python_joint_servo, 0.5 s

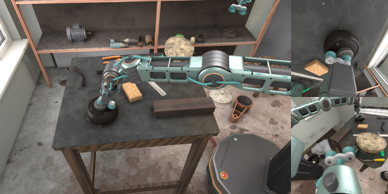R joints 143 57 41 122 7 -37 96, 453 -140 1125, 4 86 -50, 100 -5 -2, 40. L joints 94 17 3 22 6 -55 84, 776 457 874, 26 8 -96, 92 27 27, 40. Torso joints 644. Camera 356 885 1530, 33 -61 -72, -87 -50 2
right.servo_j([2.502, 0.990, 0.711, 2.137, 0.122, -0.638, 1.682])
right.gripper.move(0.040)
left.servo_j([1.632, 0.291, 0.045, 0.382, 0.102, -0.968, 1.471])
left.gripper.move(0.040)
torso.move(0.644)

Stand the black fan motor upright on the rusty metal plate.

right.servo_j([2.504, 0.991, 0.710, 2.138, 0.123, -0.638, 1.682])
left.servo_j([1.799, 0.298, 0.031, 0.594, 0.120, -0.875, 1.417])
